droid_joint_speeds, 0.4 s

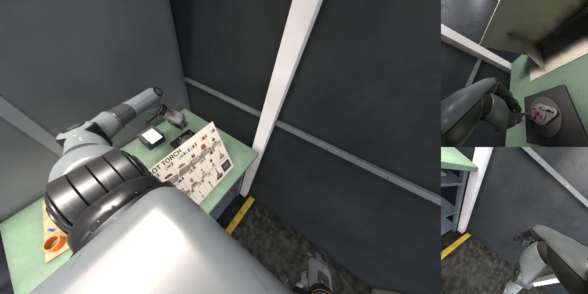R joints -47 16 -28 122 -22 -39 30, 294 -197 834, 1 1 -100, 100 0 1, 96, tips 17 -13 122, 29 106 123, 6 107 125, -18 107 121. L joints -8 70 4 69 113 -63 -103, 437 626 945, 28 15 -95, -50 87 -2, 1, tips 17 -37 124, 24 -53 125, 6 -55 125, -13 -41 60. Torso joints 797. Base. Head 40 52. Camera 109 49 1545, 48 40 -78, 64 -77 0

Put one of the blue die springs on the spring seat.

[0.00, 0.00, 0.00, 0.00, 0.00, 0.00, 0.00, 0.00, 0.000, 0.000, 0.000, 0.000, 0.000, 0.000, 0.000, 0.000, 0.000, 0.000, 0.000, 0.000, 0.32, -0.09, -0.31, -0.31, -0.17, -0.11, 0.38, 1.00, 0.000, 0.000, 0.000, 0.000, 0.000, 0.000, 0.000, 0.000, 0.000, 0.000, 0.000, 0.000, 0.000, 0.000, 0.000, 0.000, 0.00, 0.00]
